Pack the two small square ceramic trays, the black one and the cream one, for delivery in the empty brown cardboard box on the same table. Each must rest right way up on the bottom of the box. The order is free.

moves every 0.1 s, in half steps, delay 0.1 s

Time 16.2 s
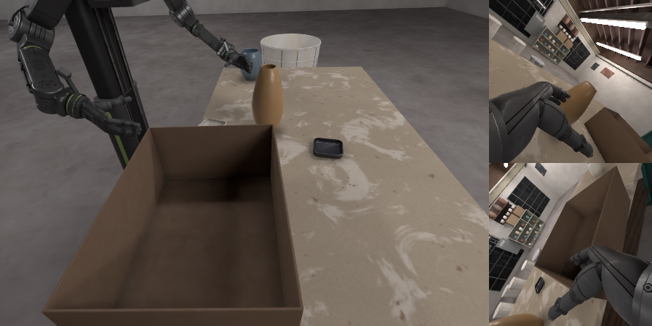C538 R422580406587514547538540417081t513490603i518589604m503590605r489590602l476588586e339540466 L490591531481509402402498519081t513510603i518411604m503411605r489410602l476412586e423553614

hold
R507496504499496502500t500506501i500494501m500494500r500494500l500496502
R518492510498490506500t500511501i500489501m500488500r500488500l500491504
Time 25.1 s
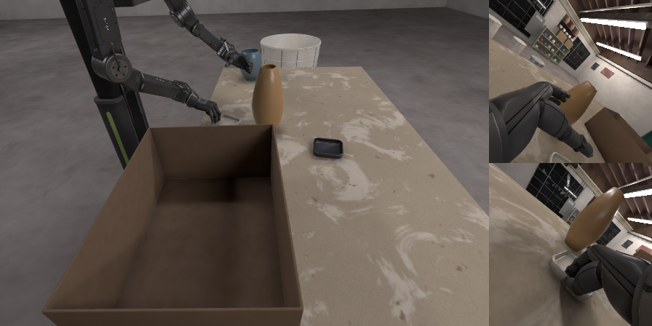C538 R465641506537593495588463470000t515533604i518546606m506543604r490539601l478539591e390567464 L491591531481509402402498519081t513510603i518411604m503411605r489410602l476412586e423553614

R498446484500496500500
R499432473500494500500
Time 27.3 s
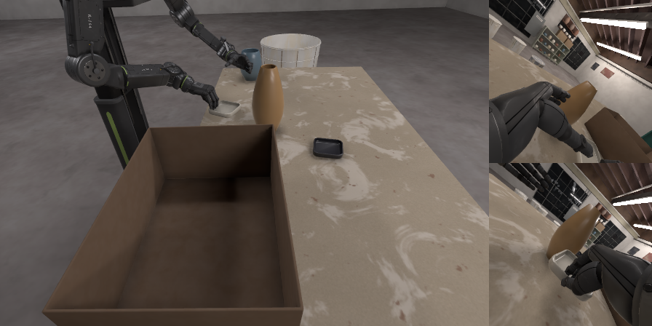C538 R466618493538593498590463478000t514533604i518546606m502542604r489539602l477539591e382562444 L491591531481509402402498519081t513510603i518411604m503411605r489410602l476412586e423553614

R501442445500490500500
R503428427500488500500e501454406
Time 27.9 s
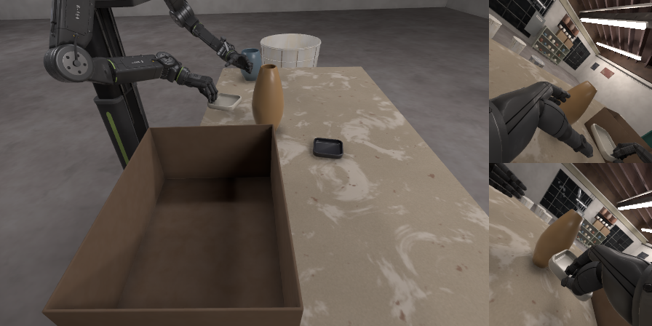C538 R467603478537593502592464486000t514533604i518545606m502542604r489539602l477539591e382551423 L491591531481509402402498519081t513510603i518411604m503411605r489410602l476412586e423553614

R514424391500498500500e517394400
R516430388499502502500e520386410
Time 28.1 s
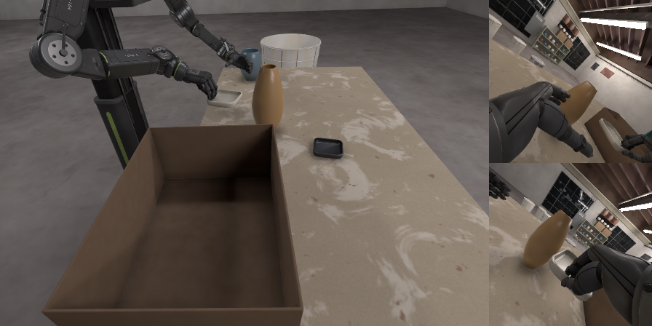C538 R468596468536593503593464488000t514533604i518545606m504543605r490540602l477539591e383543413 L491591531481509402402498519081t513510603i518411604m503411605r489410602l476412586e423553614

R517438383499508504500e521382423
R520444381499514504500t499536478i497470482m500495497r501495498l501500500e526380433
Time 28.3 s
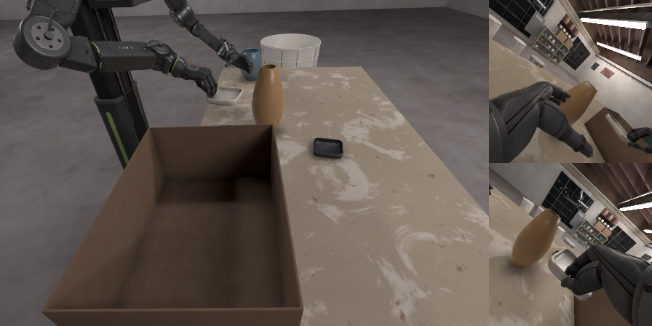C538 R469590459536593503593465488000t513532604i518545606m504543605r490540603l477539591e385533405 L491591531481509402402498519081t513510603i518411604m503411605r489410602l476412586e423553614

R523454378499520504500e527384446
R525464374499526504500e529392457
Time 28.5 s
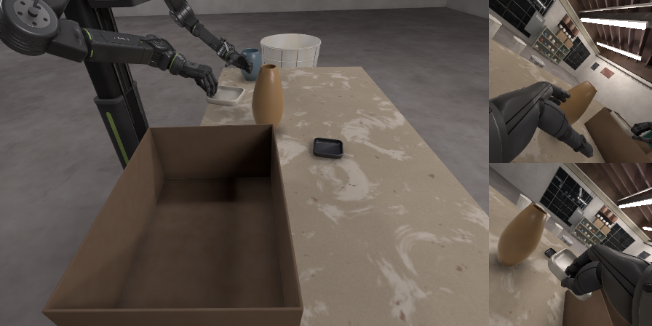C538 R471585448534594503593467485000t513532604i518545606m504543605r490540603l478539591e387523399 L491591531481509402402498519081t513510603i518411604m503411605r489410602l476412586e423553614

R526474373501532506500e532408471
R529484372501536506500e528428480
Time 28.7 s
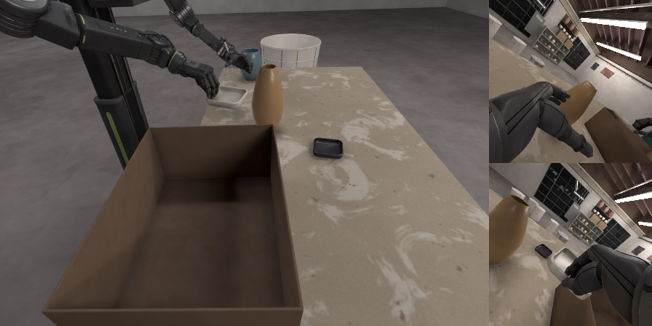C538 R473582437533595501592468479000t512532604i518544606m504543605r490541603l478540591e389513395 L491591531481509402402498519081t513510603i518411604m503411605r489410602l476412586e423553614

R529494372501540506500r501493496
R527504371502544508500
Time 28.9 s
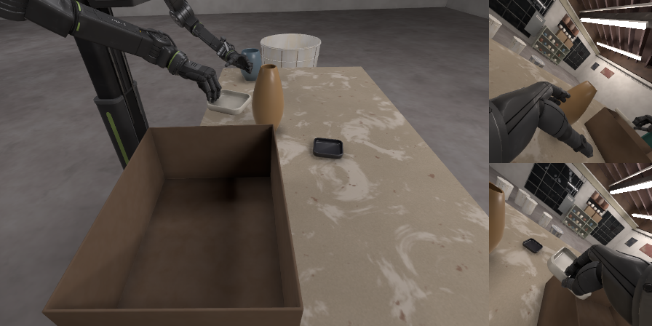C538 R475580426531595498591470469000t512532604i518544606m504543605r489541603l478540591e392505392 L491591531481509402402498519081t513510603i518411604m503411605r489410602l476412586e423553614

R524514372503546509500
R520526374503546509500
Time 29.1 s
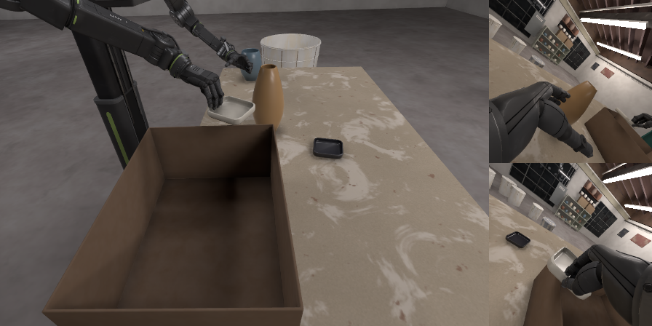C538 R478581415528596496587473458000t512532604i518544606m504543605r489541603l478540591e393502392 L491591531481509402402498519081t513510603i518411604m503411605r489410602l476412586e423553614

R515540378506546509500
R510554381506546509500
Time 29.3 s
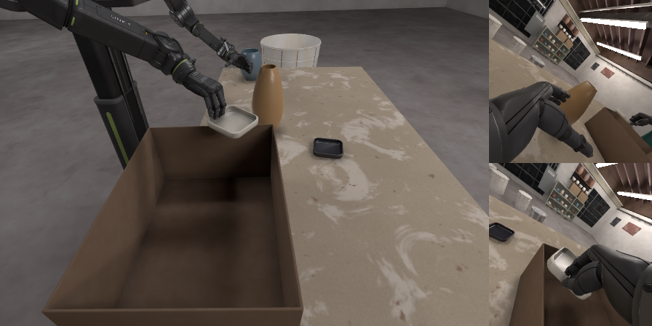C538 R480583404524597494581476447000t512532604i518544606m504543605r488541603l478540591e393504392 L491591531481509402402498519081t513510603i518411604m503411605r489410602l476412586e423553614

R502570390508544510500
R495584400508540510500
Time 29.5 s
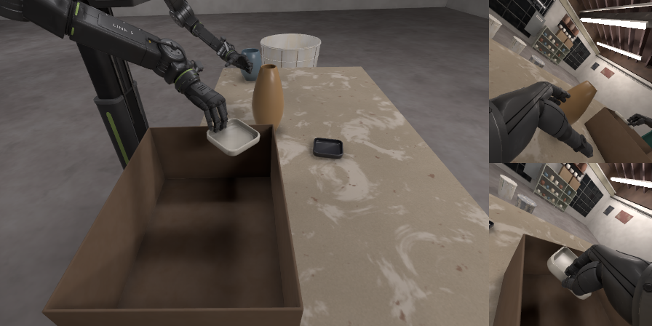C538 R481587393521598493574480436000t512532604i518544606m504543605r488541603l478540591e393509393 L491591531481509402402498519081t513510603i518411604m503411605r489410602l476412586e423553614

R487600416509534511500t501536478r503492496l499500500
R480610430510530510500
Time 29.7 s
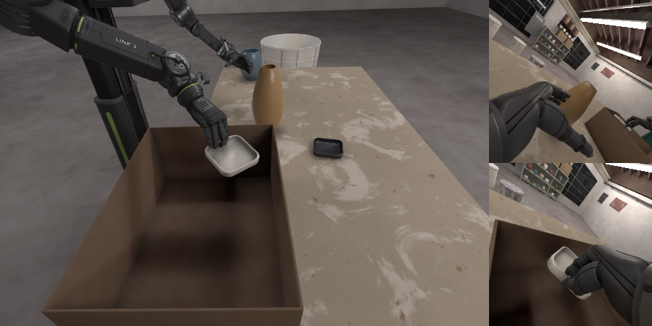C538 R481593384517598494566484427000t512532604i518544606m504543605r488541603l478540591e393516395 L491591531481509402402498519081t513510603i518411604m503411605r489410602l476412586e423553614

R475618447510526510500
R471620461509522508500e530578545
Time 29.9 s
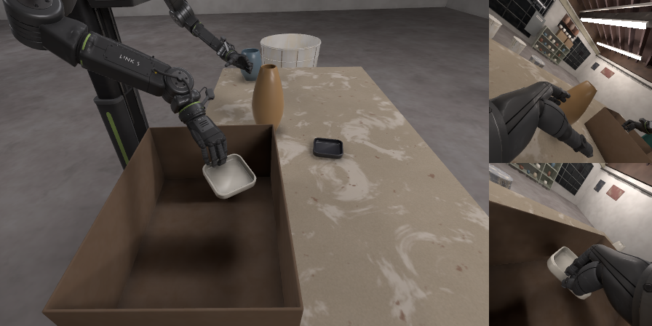C538 R480603377513599496559489420000t512532604i518544606m504543605r490541603l477540591e395523398 L491591531481509402402498519081t513510603i518411604m503411605r489410602l476412586e423553614

R475612473505516506500r500493496
R480600484504510505500
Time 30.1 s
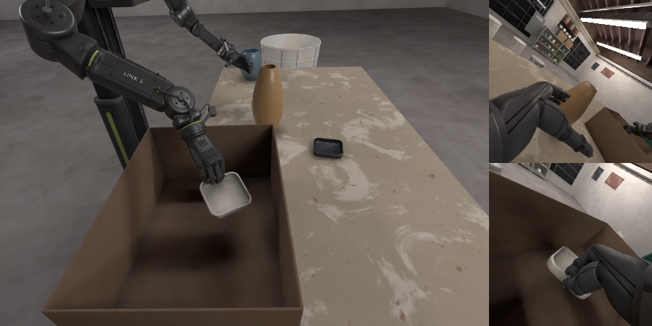C538 R478613373510599499554493416000t512532604i518544606m504543605r490541603l477540591e397530402 L491591531481509402402498519081t513510603i518411604m503411605r489410602l476412586e423553614

R486580493503506502500
R489562498502504501500t502535479m500495498r502492496
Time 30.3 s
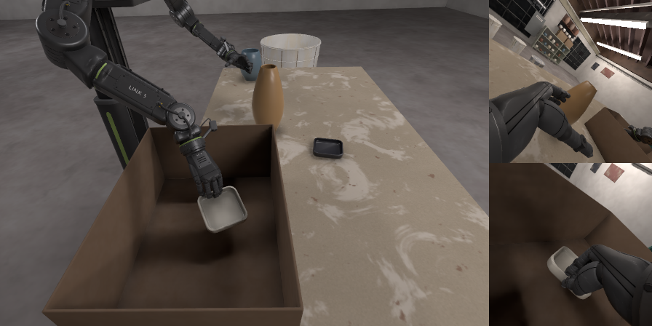C538 R476622370509600500551496414000t512532604i518544606m504543605r489541603l477540591e400535405 L491591531481509402402498519081t513510603i518411604m503411605r489410602l476412586e423553614

R492550502
R493544503499502502500
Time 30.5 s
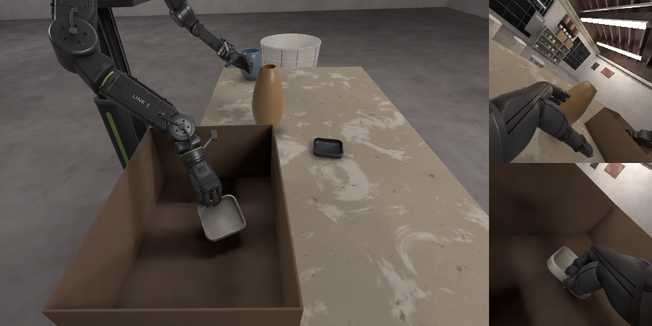C538 R475628370509600502549497413000t512532604i518544606m504544605r488541603l477540591e403539408 L491591531481509402402498519081t513510603i518411604m503411605r489410602l476412586e423553614

R495540504
R496538502
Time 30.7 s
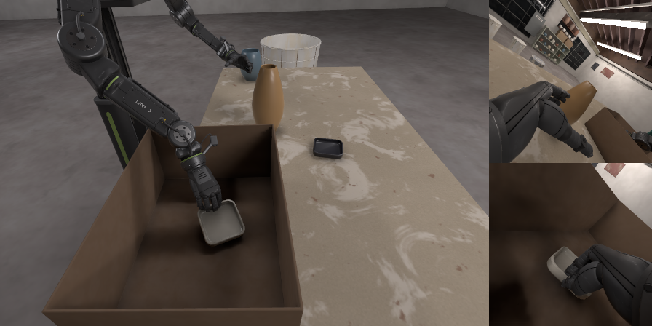C538 R475632370508600502549497413000t512532604i518544606m503543605r488541603l477540591e405542411 L491591531481509402402498519081t513510603i518411604m503411605r489410602l476412586e423553614

R497534501
R499530502t501528486i498478488m500496498r502494497
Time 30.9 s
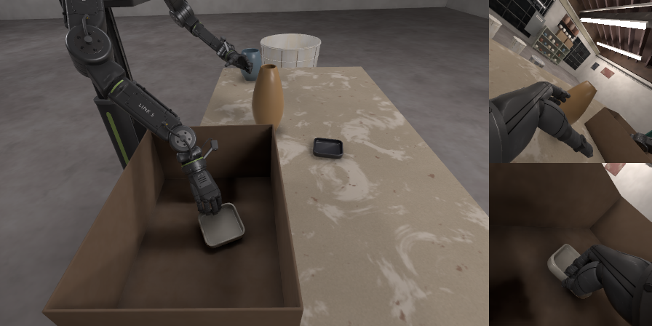C538 R475635370508600501549497413000t512532604i518543606m503543605r488541603l477539591e407544413 L491591531481509402402498519081t513510603i518411604m503411605r489410602l476412586e423553614

Rt500511496i499492497m500499499r501498499
R498506503t500500499i500501500m500501500r500501500
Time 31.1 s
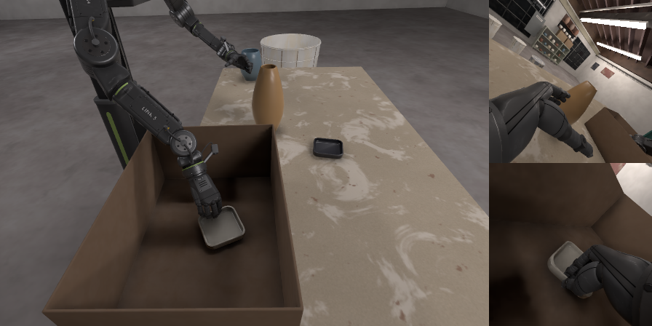C538 R475638369508600501549497413000t512531604i518543606m503543605r488541603l477539591e410545415 L491591531481509402402498519081t513510603i518411604m503411605r489410602l476412586e423553614

Rt500500499i500502500m500502500r500502500l500502500
Rt500500499i500503500m500503500r500503500l500503500
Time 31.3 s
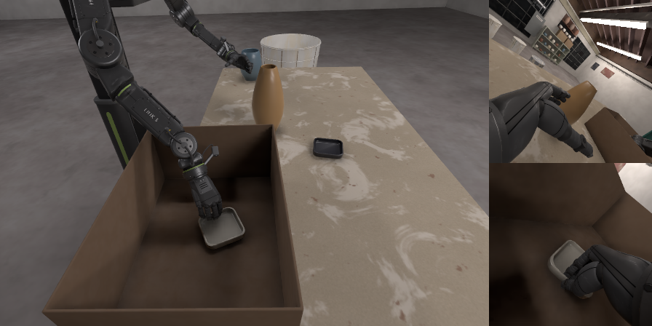C538 R475639369508600501549497413002t512529605i517544606m503543605r488541603l477539591e411546416 L491591531481509402402498519081t513510603i518411604m503411605r489410602l476412586e423553614

Rt500499500i500503500m500503500r500503500l500503500
Rt500496500i500507500m500507501r500507500l499507500
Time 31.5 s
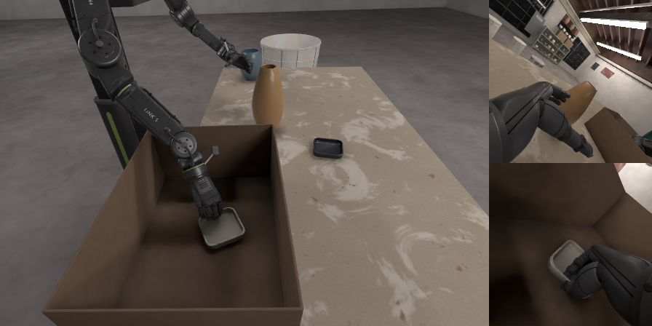C538 R475639370508600501549497413004t512529604i517545606m503545605r488543603l477541591e411546416 L491591531481509402402498519081t513510603i518411604m503411605r489410602l476412586e423553614

Rt500490500i500511500m500511501r500513500l499513501
Rt501493500r500510499l500511501
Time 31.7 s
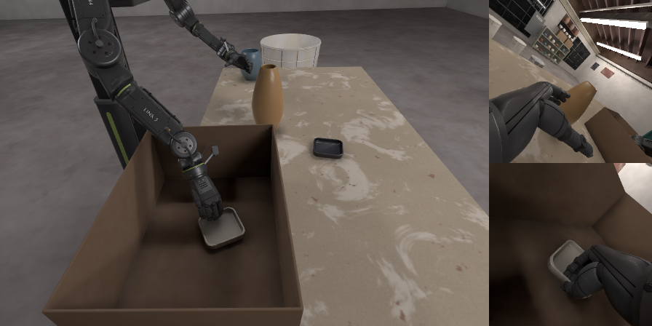C538 R475639370508600501549497413008t512527604i517548606m503548605r488545603l477544591e411546416 L491591531481509402402498519081t513510603i518411604m503411605r489410602l476412586e423553614

Rt501497500r501508499l500510501
R499496502l500506500
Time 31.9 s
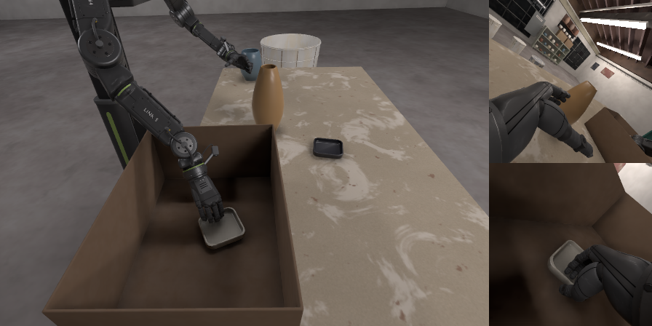C538 R475639370508600501549497413022t512521604i517555606m503555606r488554603l477553592e411546416 L491591531481509402402498519081t513510603i518411604m503411605r489410602l476412586e423553614

R498494503t500501500r501502500
hold
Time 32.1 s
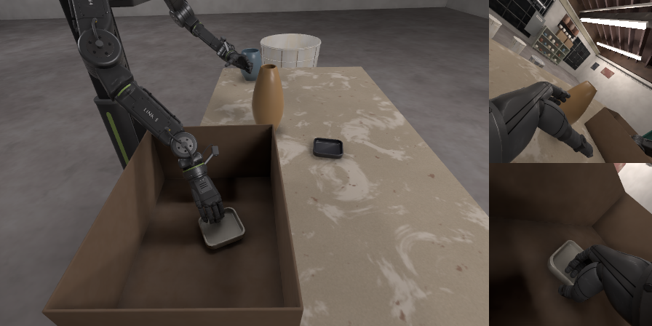C538 R475639370508600501549497413023t513521604i517557606m503557606r489557602l477557592e411546416 L491591531481509402402498519081t513510603i518411604m503411605r489410602l476412586e423553614

hold
hold
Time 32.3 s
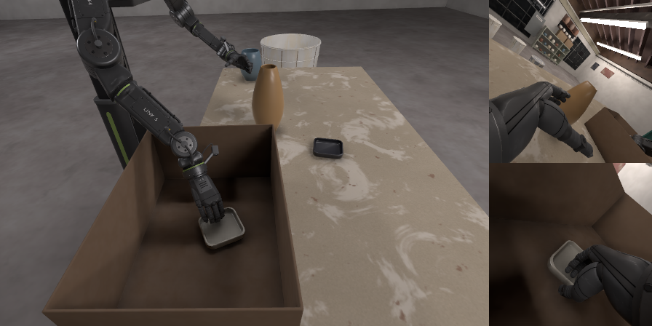C538 R475639370508600501549497413023t513521604i517557606m503557606r489558602l477559592e410546416 L491591531481509402402498519081t513510603i518411604m503411605r489410602l476412586e423553614

R500476500
R503452502
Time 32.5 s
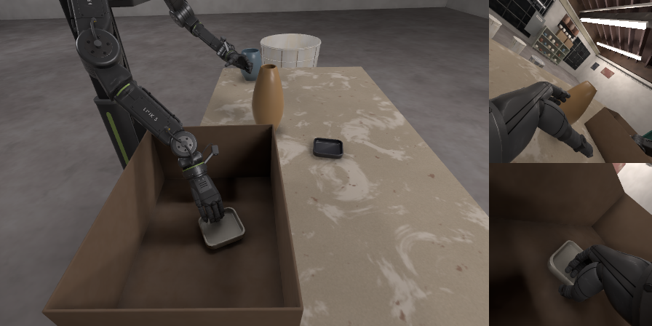C538 R475639370508600501549497413023t513522604i517557606m503557606r489558602l477559592e410546416 L491591531481509402402498519081t513510603i518411604m503411605r489410602l476412586e423553614

R511422505501498498500
R522400510501498496500e461442444
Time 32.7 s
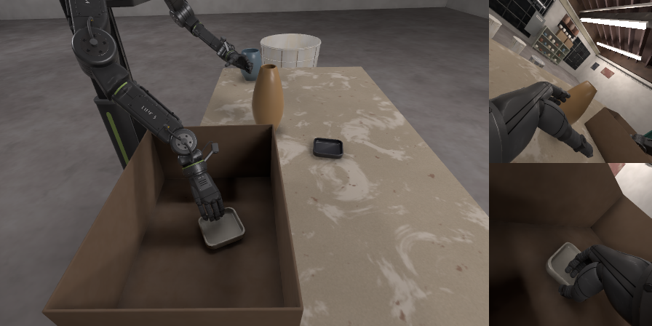C538 R475636370508600501549497413023t513522604i517557606m503557606r489558602l477559592e407544414 L491591531481509402402498519081t513510603i518411604m503411605r489410602l476412586e423553614

R536386515500496493500
R550380519498494492500
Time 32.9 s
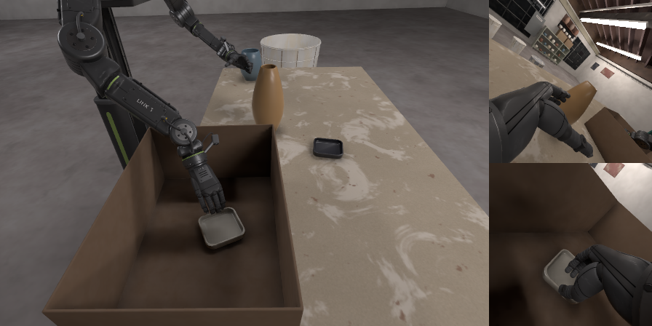C538 R477628370509600501549496413023t513522604i517557606m503557606r489558602l477559592e404540409 L491591531481509402402498519081t513510603i518411604m503411605r489410602l476412586e423553614

R562382523500490490500
R570384528499488487500
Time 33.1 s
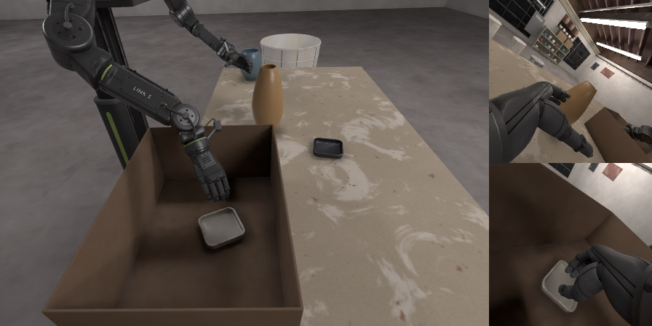C538 R481618371511599500550495414023t513522604i517557606m503557606r489558602l477559592e402534405 L491591531481509402402498519081t513510603i518411604m503411605r489410602l476412586e423553614

R576390534497484486500
R580396542494482484500
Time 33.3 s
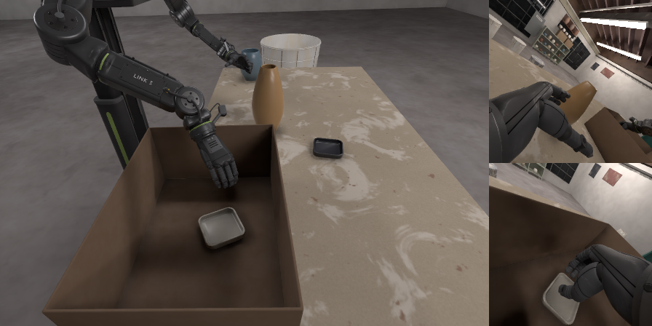C538 R487608373514599500553493415023t513522604i517557606m503557606r489558602l477559592e402530402 L491591531481509402402498519081t513510603i518411604m503411605r489410602l476412586e423553614

R584406550492478483500
R588416560491474482500
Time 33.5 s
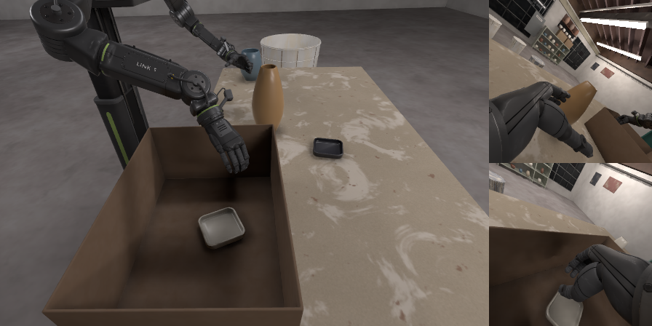C538 R494599377519598500556489418023t513522604i517557606m503557606r489558602l477559592e403528401 L491591531481509402402498519081t513510603i518411604m503411605r489410602l476412586e423553614

R590430571490470479500e533508508
R591444579487466477500
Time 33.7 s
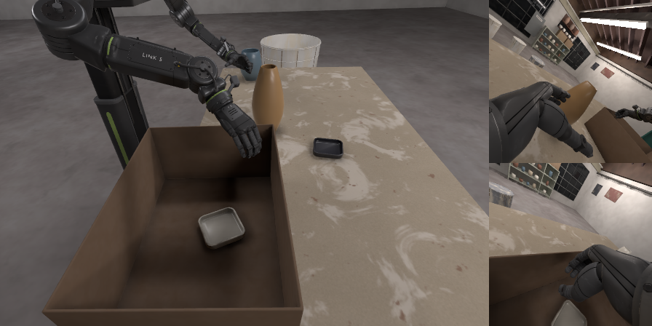C538 R502591381524597498561484423023t513522604i517557606m503557606r489558602l477559592e405528401 L491591531481509402402498519081t513510603i518411604m503411605r489410602l476412586e423553614

R591460583486464474500
R587474586486462474500
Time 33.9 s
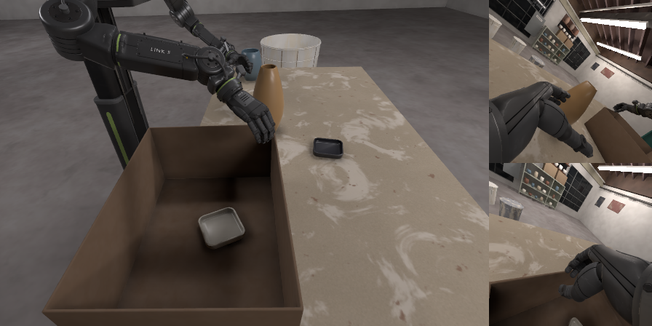C538 R510586388530595498567477430023t513522604i517557606m503557606r489558602l477559592e408529402 L491591531481509402402498519081t513510603i518411604m503411605r489410602l476412586e423553614

R583484588488462475500
R581492591488460475500
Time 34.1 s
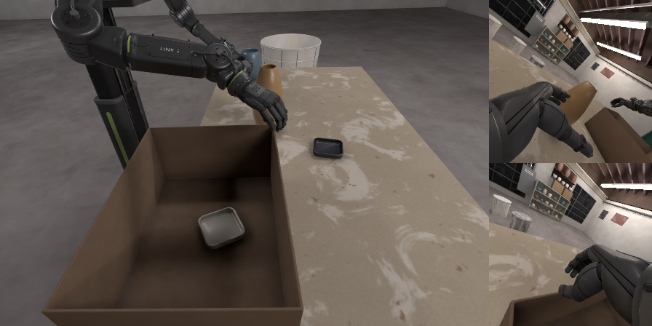C538 R518584395537593497573469439023t513522604i517557606m503557606r489558602l477559592e411532405 L491591531481509402402498519081t513510603i518411604m503411605r489410602l476412586e423553614

R580492596490460476500
R582492599491458477500
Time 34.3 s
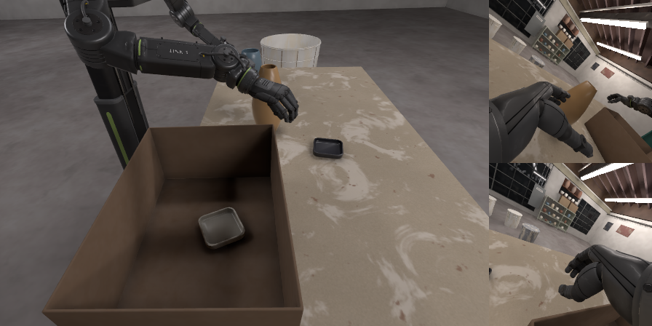C538 R526583402544590499577462449023t513522604i517557606m503557606r489558602l477559592e415536408 L491591531481509402402498519081t513510603i518411604m503411605r489410602l476412586e423553614

R583486602492458483500
R583482605491460489500
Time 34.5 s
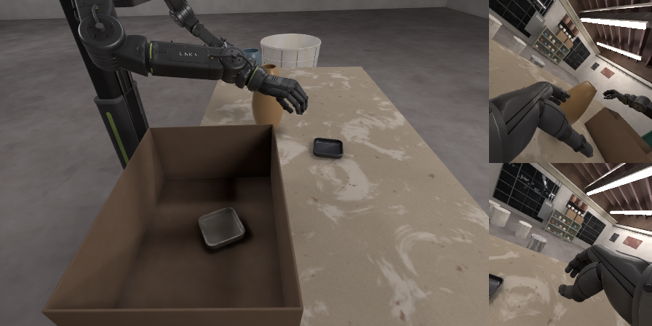C538 R533582411550587502580455459023t513522604i517557606m503557606r489558602l477559592e419538412 L491591531481509402402498519081t513510603i518411604m503411605r489410602l476412586e423553614

R582472607491462496500
R578464609489464505500e599446519
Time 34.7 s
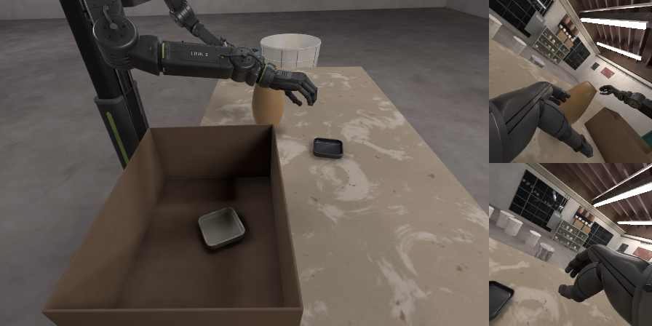C538 R541581420552585506582451470023t513522604i517557606m503557606r489558602l477559592e426539415 L491591531481509402402498519081t513510603i518411604m503411605r489410602l476412586e423553614

R572464604487468515500
R564472594485474522500
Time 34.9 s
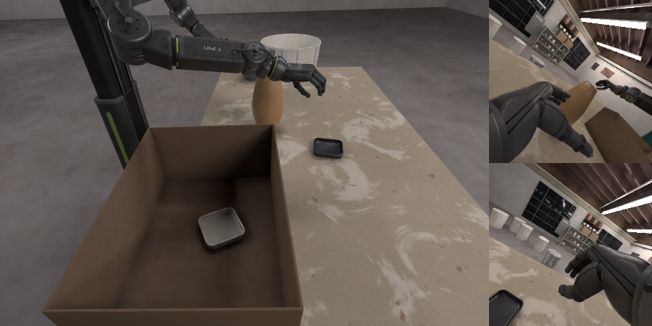C538 R548578429551585509585451481023t513522604i517557606m503557606r489558602l477559592e433535417 L491591531481509402402498519081t513510603i518411604m503411605r489410602l476412586e422553614

R551490578487480523500
R537506559488484518500
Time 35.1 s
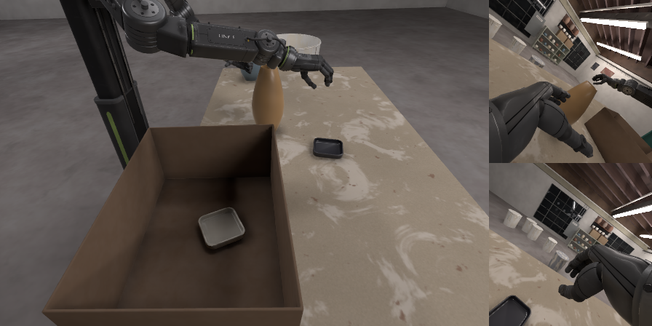C538 R554576438545589509589455491023t513522604i517557606m503557606r489558602l477559592e442529419 L491591531481509402402498519081t513510603i518411604m503411605r489410602l476412586e422553614

R521508536492490512500
hold
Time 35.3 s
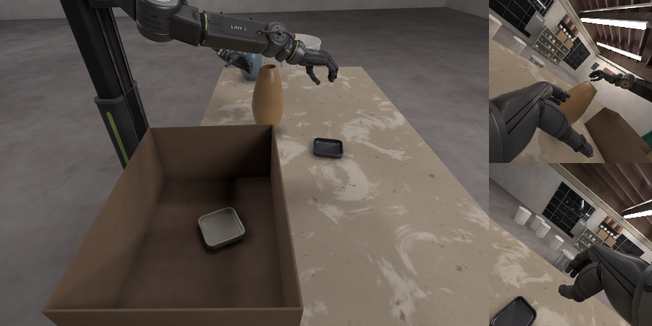C538 R558576444539592508592461497023t513522604i517557606m503557606r489558602l477559592e449525422 L491592531481509402402498519081t513510603i518411604m503411605r489410602l476412586e422553614

R499500504
hold
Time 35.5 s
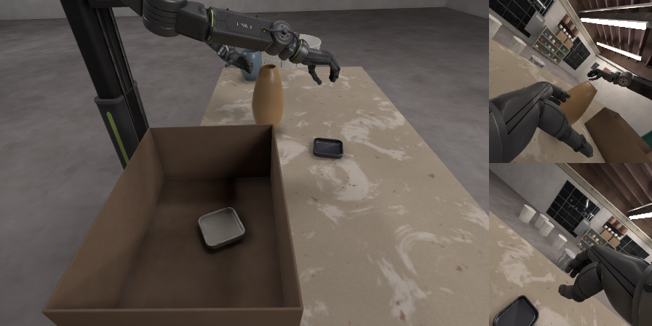C538 R559577446537593507593463499023t513522604i517557606m503557606r489558602l477559592e451523424 L491592531481509402402498519081t513510603i518411604m503411605r489410602l476412586e422553614

hold
hold
